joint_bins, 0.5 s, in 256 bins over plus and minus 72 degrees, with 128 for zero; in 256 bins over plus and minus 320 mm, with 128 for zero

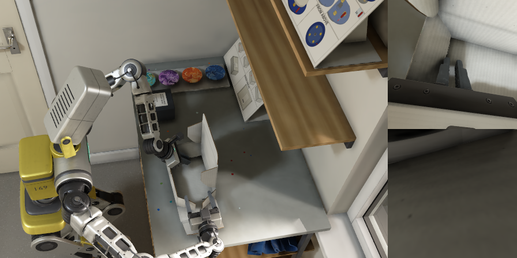R joints 78 57 -101 75 5 72 -113, 478 -181 874, -2 100 -2, -100 -2 0, 79. L joints 118 6 -125 110 -116 66 -65, 480 19 831, 65 7 -75, 6 -100 -4, 13. Torso joints 273. Base. Camera 197 -1030 2433, 17 59 -79, 97 -23 4

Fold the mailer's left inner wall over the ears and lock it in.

128 126 129 132 128 121 129 177 125 126 125 128 123 129 133 32 128 128 128 128
